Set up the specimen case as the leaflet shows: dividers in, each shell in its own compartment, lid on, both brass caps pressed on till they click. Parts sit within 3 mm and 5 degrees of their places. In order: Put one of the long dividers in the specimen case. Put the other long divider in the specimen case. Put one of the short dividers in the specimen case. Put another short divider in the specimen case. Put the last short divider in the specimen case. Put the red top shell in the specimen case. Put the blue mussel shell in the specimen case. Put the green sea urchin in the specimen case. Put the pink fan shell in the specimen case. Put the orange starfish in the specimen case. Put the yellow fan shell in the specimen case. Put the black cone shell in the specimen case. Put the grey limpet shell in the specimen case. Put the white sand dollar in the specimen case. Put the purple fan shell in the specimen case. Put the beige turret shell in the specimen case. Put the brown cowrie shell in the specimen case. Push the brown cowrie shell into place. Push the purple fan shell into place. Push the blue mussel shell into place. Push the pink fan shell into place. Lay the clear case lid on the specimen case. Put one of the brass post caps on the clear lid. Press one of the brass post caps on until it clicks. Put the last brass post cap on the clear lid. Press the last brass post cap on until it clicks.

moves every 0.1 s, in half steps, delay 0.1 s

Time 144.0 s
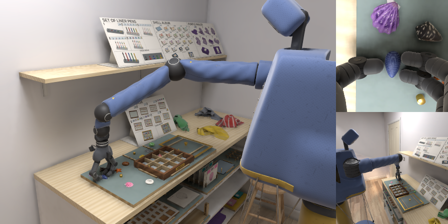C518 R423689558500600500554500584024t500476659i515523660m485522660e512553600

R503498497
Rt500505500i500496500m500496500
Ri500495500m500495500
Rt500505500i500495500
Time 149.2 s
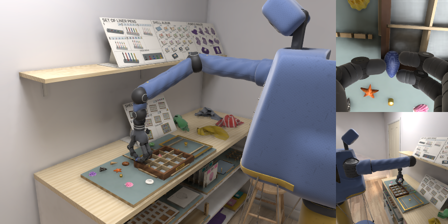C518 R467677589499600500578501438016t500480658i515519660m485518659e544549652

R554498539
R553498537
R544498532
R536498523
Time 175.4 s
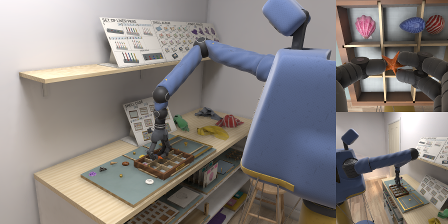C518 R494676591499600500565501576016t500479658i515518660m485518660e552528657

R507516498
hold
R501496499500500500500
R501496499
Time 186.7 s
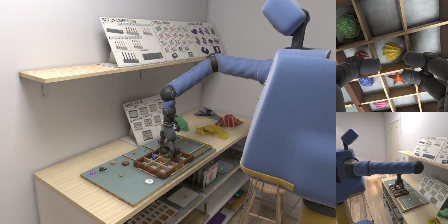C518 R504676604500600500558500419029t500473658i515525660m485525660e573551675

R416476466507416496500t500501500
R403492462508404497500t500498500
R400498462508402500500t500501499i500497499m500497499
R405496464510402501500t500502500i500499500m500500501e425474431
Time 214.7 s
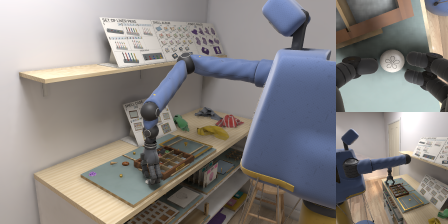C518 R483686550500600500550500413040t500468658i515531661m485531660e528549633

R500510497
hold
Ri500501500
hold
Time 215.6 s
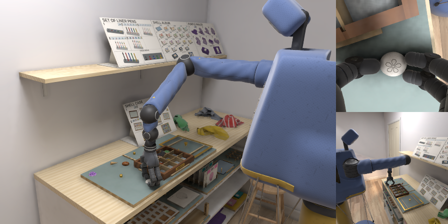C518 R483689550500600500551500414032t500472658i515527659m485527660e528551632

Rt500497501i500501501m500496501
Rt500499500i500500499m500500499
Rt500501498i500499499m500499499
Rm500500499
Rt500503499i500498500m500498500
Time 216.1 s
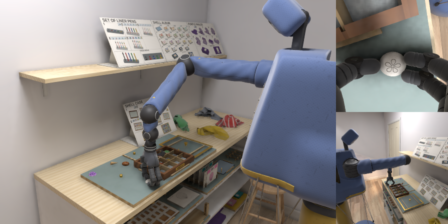C518 R483689550500600500551500414031t500472658i515526659m485526659e528551632

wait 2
R501494499
R501486499i500498500
R500472497i500497500
R501458499i500497499m500498499
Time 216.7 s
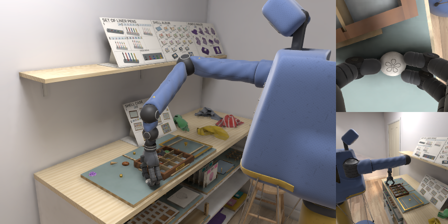C518 R483688550500600500551500414031t500472658i515526660m485525660e528551633

R510444507500494500500
R522438521500486500500e523450528
R541456547500474500500e538454545
R556480568501464499500e552468564
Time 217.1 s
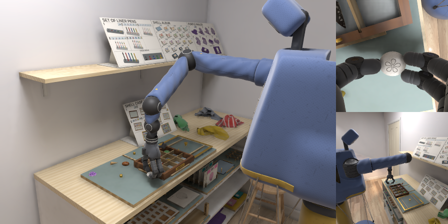C518 R485677552500600500555500417031t500472658i515526660m485525660e531542636

R561496572501460499500e555480564
R554502563501466499500e551488557
R535510539501478499500e532500536
R516516518500490500500e516508518
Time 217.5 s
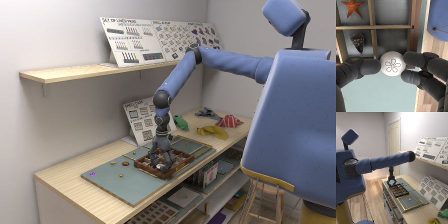C518 R497675567499600500575500434031t500472658i515526660m485525660e542537649

R504512501501496499500
R501502499
hold
hold
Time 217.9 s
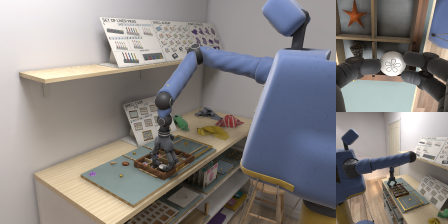C518 R499678569500600500579500438031t500472658i515526660m485525660e543537650

R501504501500498500500
R501510501500496500500
hold
hold
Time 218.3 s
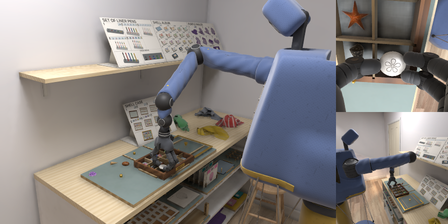C518 R499679570500600500579500439031t500472658i515526660m485525660e544538651

R500498497
hold
Rt500502500
Rt500501500i500499500m500499500
Rt500499500i500501500m500501500
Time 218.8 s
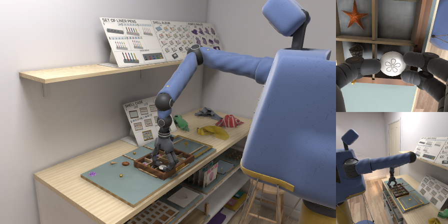C518 R499679570500600500580500439031t500472658i515526660m485525660e544538651

Rt500498500i500503500m500503500
Rt500496500i500504500m500504500
Rt500495500i500505500m500505500
Rt500495500i500506500m500506500
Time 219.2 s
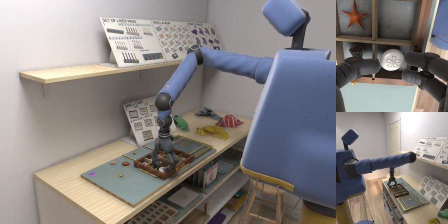C518 R499679570500600500580500439035t500470658i515528660m485527660e544539651

hold
hold
hold
hold
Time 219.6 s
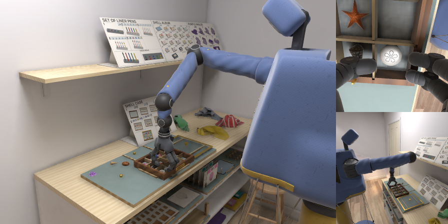C518 R499679570500600500580500439045t500465658i515534660m485533660e544539651

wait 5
R499484496500498500500t500499501i500499500m500499500
R493472496500494500500t500501500i500497499m500498499
R467466496500476500500t500499501i500499500m500499500
R439470494500454500500t500502499i500498499m500498499
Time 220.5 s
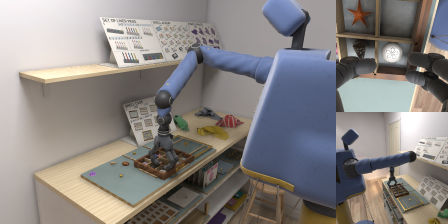C518 R498676570500600500582500443044t500465659i515532660m485532659e544537651

R411482492500434500500t500500499i500501501m500501501e465472455
R395494491500422500500t500501500e457476444
R387496491501416501500e451480433
R389496491501416501500t500500501e452482432
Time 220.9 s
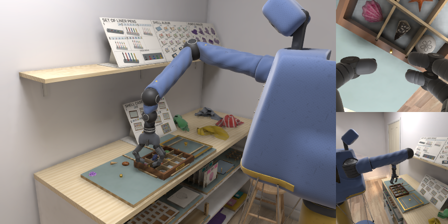C518 R478673569501600500600499490044t500466658i515533660m485533660e537530641

R389496491500416503500e452484426
R388496492500414503500e453484422
R388498492500414503500e452486412
R385498492500414503500e453492408
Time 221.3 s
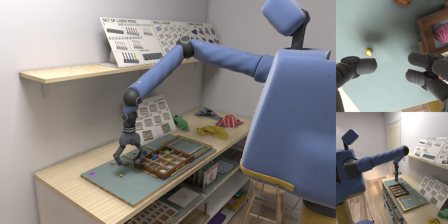C518 R454673567501600500586499551044t500466659i515533661m485533660e526526625

R381498491501412504500
R381496491501410504500
R385498492501412504500
R387500491500412503500
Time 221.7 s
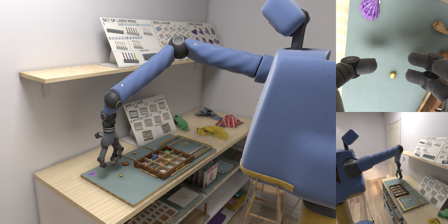C518 R428673566501600500536500593044t500466659i515533661m485533660e516525602

R405518492501428501500e463560400
R432538493501448504500e472586437
R465548496501470504500e484584473
R489540500e493570493
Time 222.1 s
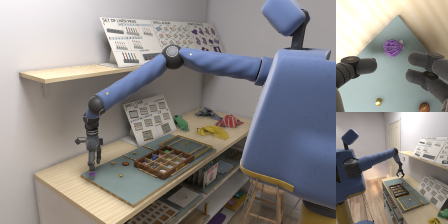C518 R409678564501600500489501599044t500466659i515533661m485533660e509535582

R501522501e497544503
R504506501
hold
hold
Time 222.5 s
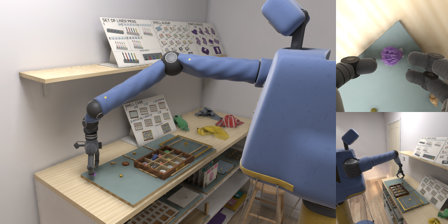C518 R409683565500600500487500599044t500466659i515533661m485533660e508543582

hold
hold
R503498500
R504498501
R504498501
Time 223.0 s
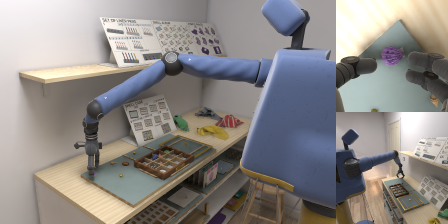C518 R409683565500600500487500599044t500466659i515533661m485533660e508543583

hold
hold
R503512500e498530493
R501524501e496548499
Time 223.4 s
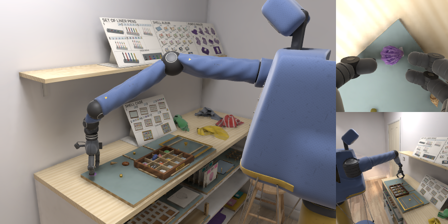C518 R409683565500600500487500599044t500466659i515533661m485533660e508543583

R500528500500498500500e497554494
R500520500e497546494
R504508499e496526496
hold
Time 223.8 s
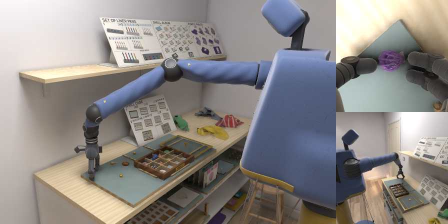C518 R409689565500600500486500599044t500466659i515532660m485532660e508551583

R503500497i500501500
R501500499
Rt500506500i500495500m500496500
Ri500490500m500490500
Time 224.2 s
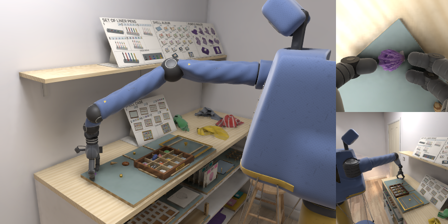C518 R409689565500600500486500599044t500466659i515533660m485533660e508551584

Rt500506500i500494500m500494500
Ri500495500m500495500
Rt500499499i500499499m500501500
Rt500501499i500497499m500499500
Rt500503498i500496498m500498499
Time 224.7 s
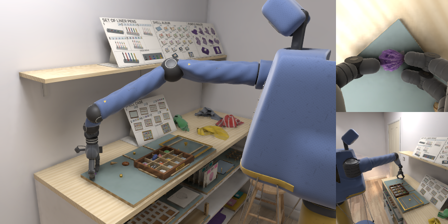C518 R409689565500600500486500599034t500470659i515527660m485526660e508551584

hold
Rt500505498i500495499m500497499
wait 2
R501492499i500494499m500499500
R501484499e501512499
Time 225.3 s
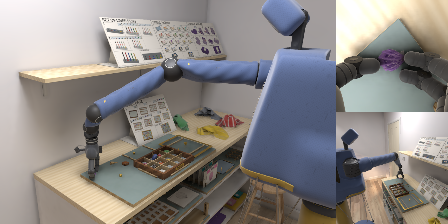C518 R409689565500600500486500599032t500471658i515528660m485523659e508551584

R503466500e500502508
R506452500500502500500t500504499i500492497m500499500e503484508
R513434501500510500500e506466520
R531430502500522500500e513456541
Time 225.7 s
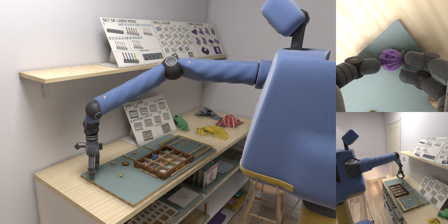C518 R409683565500600500487500599031t500471658i515528661m485522659e508548587

R564450512499548499500
R596474515499572499500
R612492519499582499500
R613498518499584499500
